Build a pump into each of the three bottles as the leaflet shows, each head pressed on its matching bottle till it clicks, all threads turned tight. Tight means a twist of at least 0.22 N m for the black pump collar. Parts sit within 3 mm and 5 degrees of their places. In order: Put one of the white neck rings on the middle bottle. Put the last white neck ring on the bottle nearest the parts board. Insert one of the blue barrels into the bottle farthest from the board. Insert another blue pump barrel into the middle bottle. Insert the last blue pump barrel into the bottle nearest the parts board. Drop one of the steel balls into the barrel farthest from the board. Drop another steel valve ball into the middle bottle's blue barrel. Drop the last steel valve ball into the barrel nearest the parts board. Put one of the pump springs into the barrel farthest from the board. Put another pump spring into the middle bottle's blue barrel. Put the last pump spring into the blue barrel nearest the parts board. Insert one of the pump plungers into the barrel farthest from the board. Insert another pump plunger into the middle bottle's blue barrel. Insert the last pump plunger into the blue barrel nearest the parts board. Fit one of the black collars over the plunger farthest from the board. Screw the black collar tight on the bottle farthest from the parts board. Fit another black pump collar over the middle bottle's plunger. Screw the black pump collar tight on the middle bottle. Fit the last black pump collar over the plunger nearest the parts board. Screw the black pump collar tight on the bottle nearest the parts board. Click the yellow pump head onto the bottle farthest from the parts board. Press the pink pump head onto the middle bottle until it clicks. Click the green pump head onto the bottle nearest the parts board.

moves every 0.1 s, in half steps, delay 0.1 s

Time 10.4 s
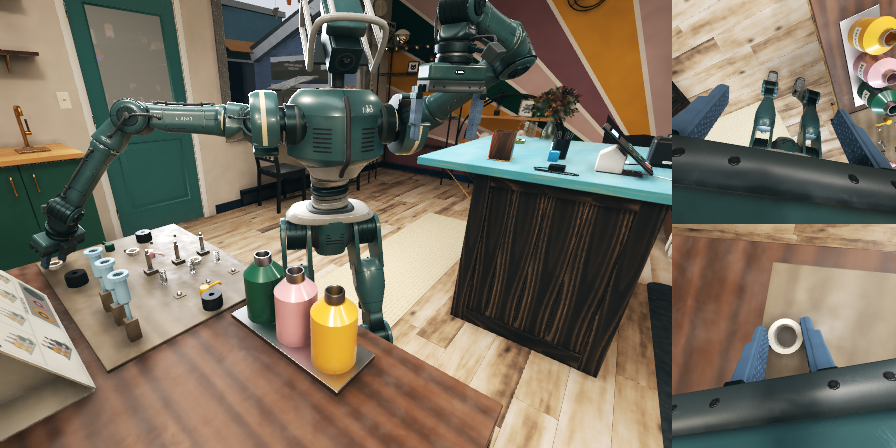C523 R299624459447583518532500595035e372520470 L553523412500600500403500478110e605481465

R509430478500482500500
R517408457502470501500
R526408433502464501500
R536420413500462500500
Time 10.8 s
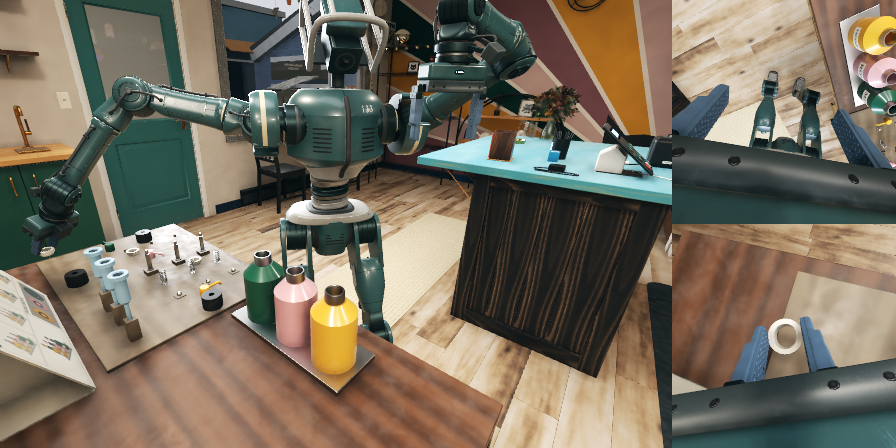C523 R301608453444582510517500599035e373507475 L553523412500600500403500478110e605481465

R546434399500462500500
R554444395500462500500
R558454394500462500500
R564460396500462500500
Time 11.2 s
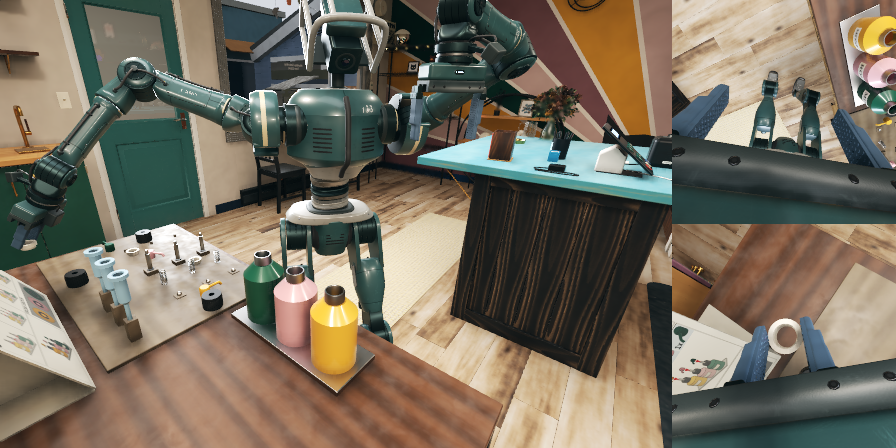C523 R311594431444582494488500599035e376497479 L553523412500600500403500478110e605481465

R572468398501462498500
R578472398501462498500
R583474401500462500500
R588478407500462500500
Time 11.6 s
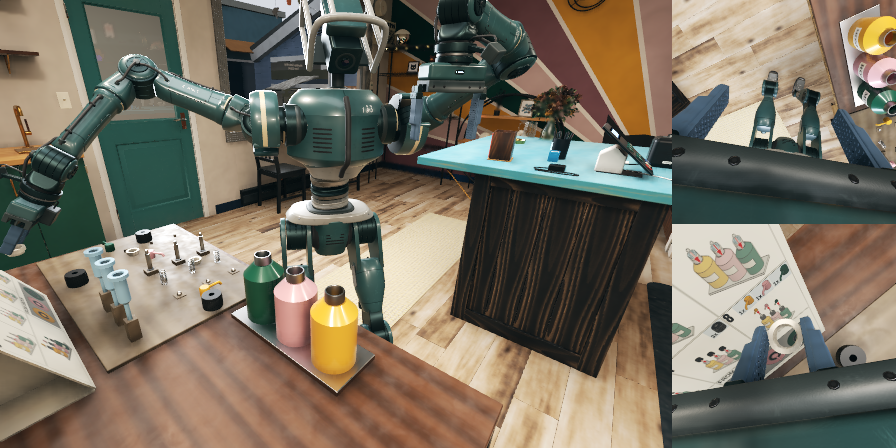C523 R327586408448583478461500592035e377495478 L553523412500600500403500478110e605481465

R593480411500462500500
R596482414500462500500e493522488
R601486419500462500500e491530487
R606486425501460498500
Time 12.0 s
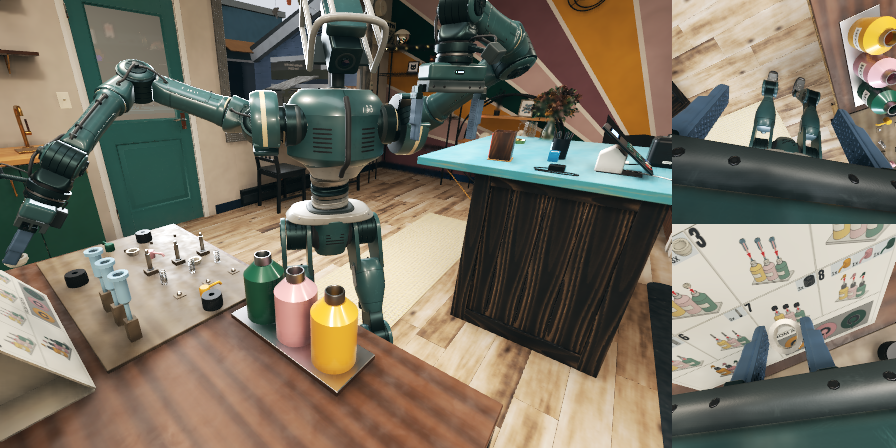C523 R347581389456582464437499577035e376498475 L553523412500600500403500478110e605481465

R612488431501460498500
R615490436500462500500
R617492443500462500500
R619494450500462500500
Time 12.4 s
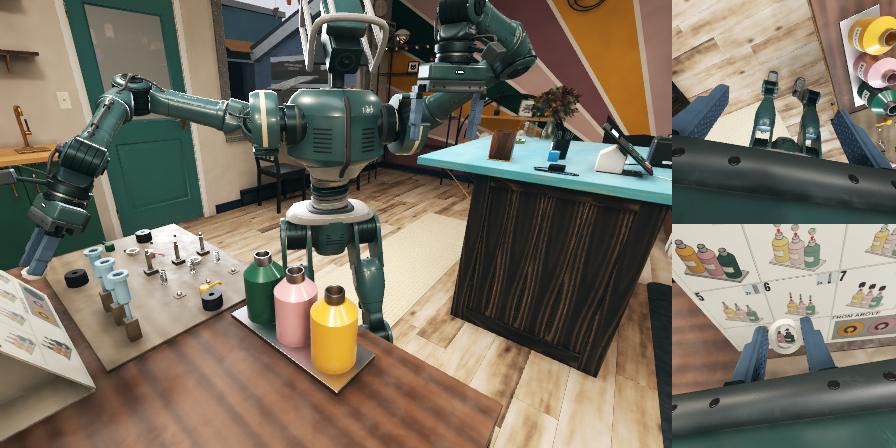C523 R371578374468583453417499556035e374506471 L553523412500600500403500478110e605481465

R624494455501462498500
R624496461501462498500
R626498468500462500500
R628500475500462500500e517590455
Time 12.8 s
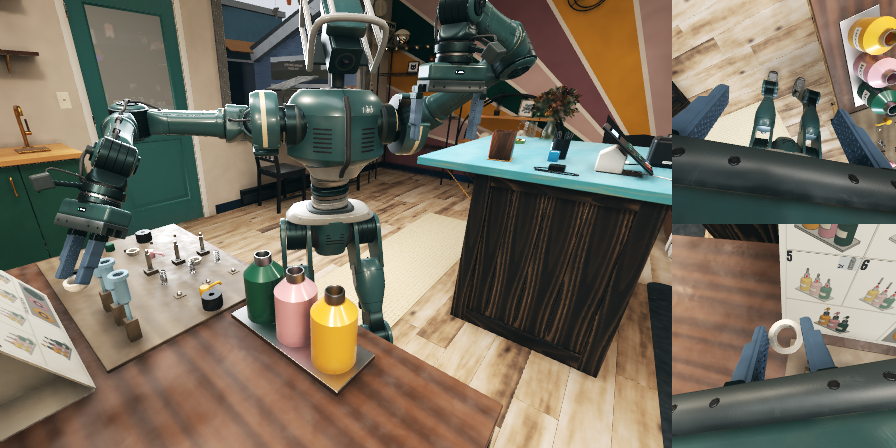C523 R398577365483583447405500530034e374521463 L553523412500600500403500478110e605481465

R628500483501462498500
R630500490501462498500
R632502499500462500500
R630502505500462500500
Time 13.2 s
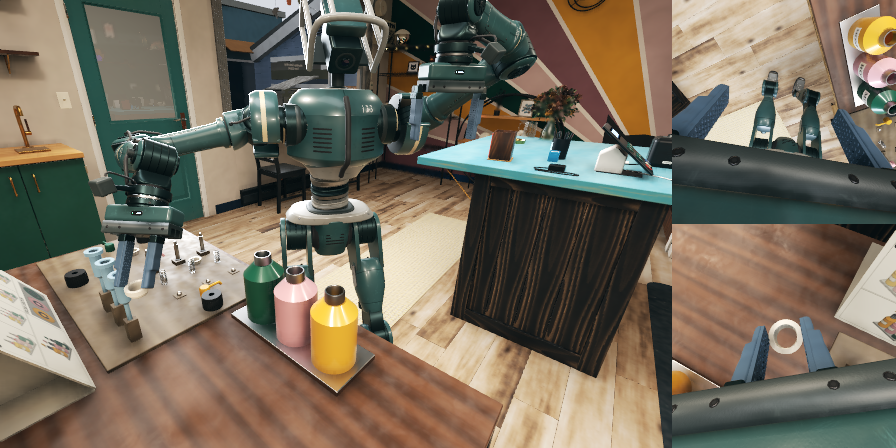C523 R426576362499583444400500501034e379539453 L553523412500600500403500478110e605481465

R630504513501462498500
R629506521501462498500
R629508530501462498500
R625508535500462500500
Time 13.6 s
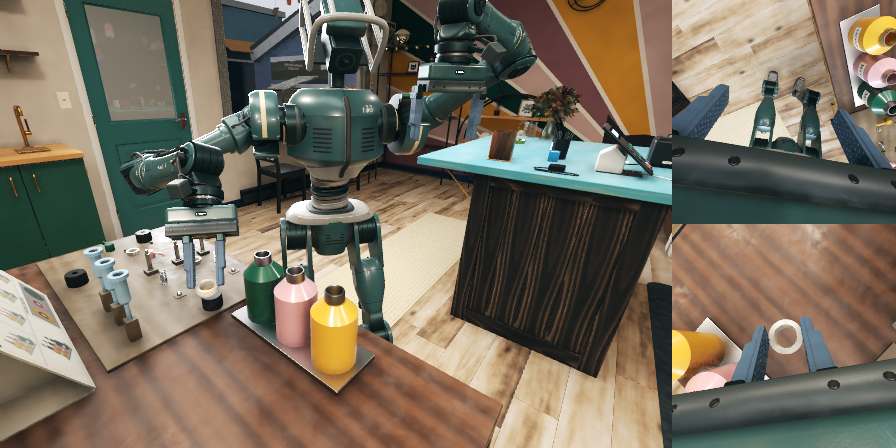C523 R454576365515583446404500473034e388550442 L553523412500600500403500478110e605481465

R623508542500462500500
R619510550501462498500
R608512552501466498500
R592510550501470498500
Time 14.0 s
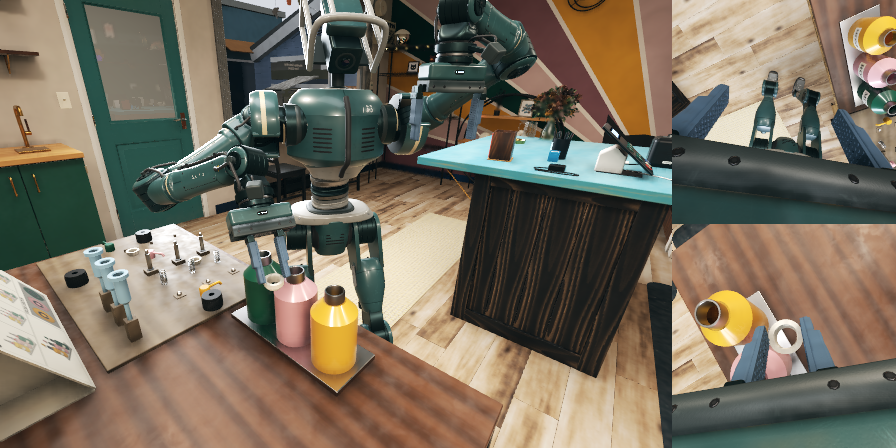C523 R480578374530583452415500447034e398557434 L553523412500600500403500478110e605481465

R565508540500478500500
R542508529500484500500
R521504514
hold
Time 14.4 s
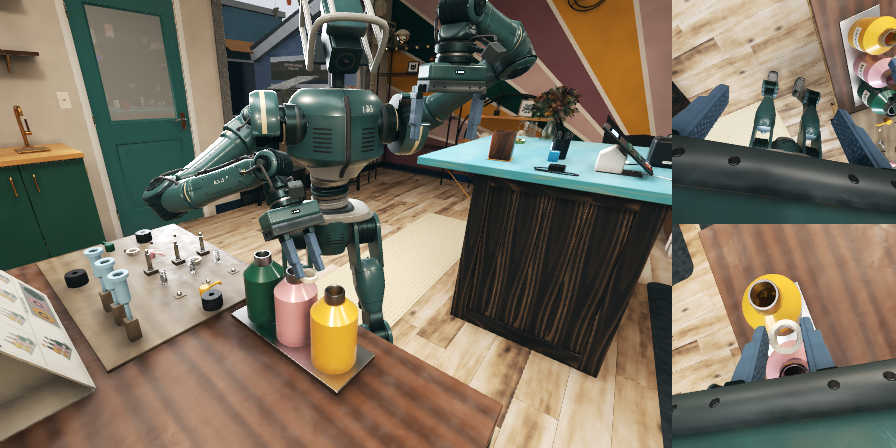C523 R493580382537582457424499435034e405561430 L553523412500600500403500478110e605481465

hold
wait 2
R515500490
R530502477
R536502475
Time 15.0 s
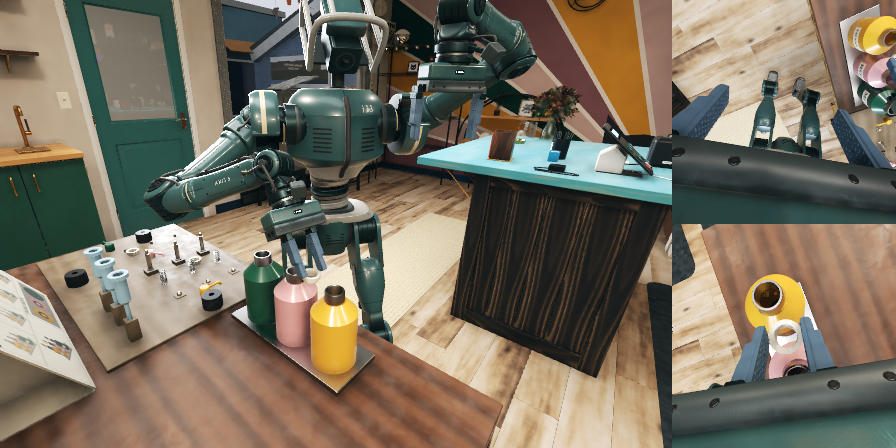C523 R495580382537582457424500435034e407561429 L553523412500600500403500478110e605481465

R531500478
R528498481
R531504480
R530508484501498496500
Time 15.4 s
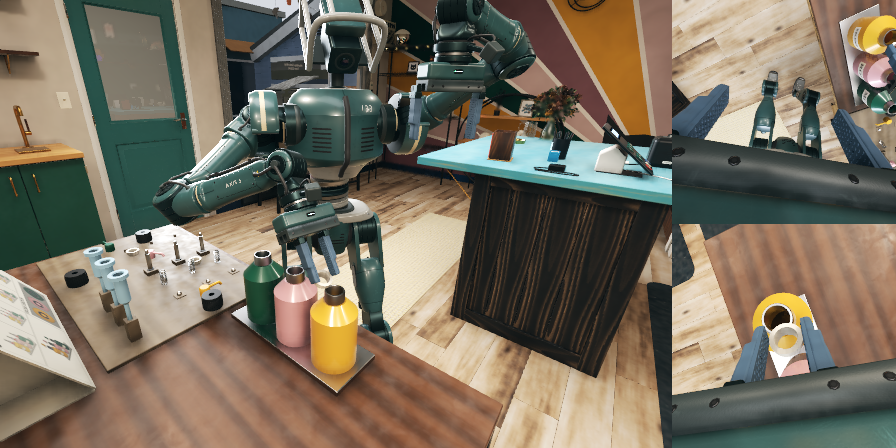C523 R500579377535583457424499435035e414561425 L553522412500600500403500478110e605481465

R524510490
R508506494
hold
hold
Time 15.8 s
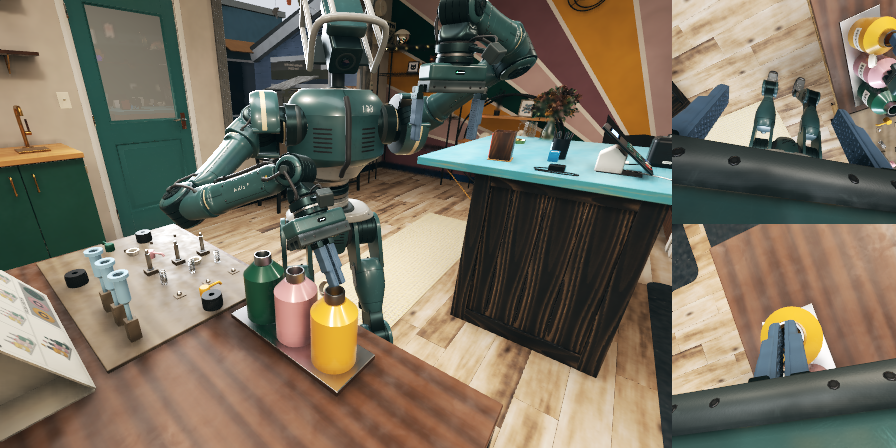C523 R505580374537583457424500434000e418562423 L553523412500600500403500478110e605481465

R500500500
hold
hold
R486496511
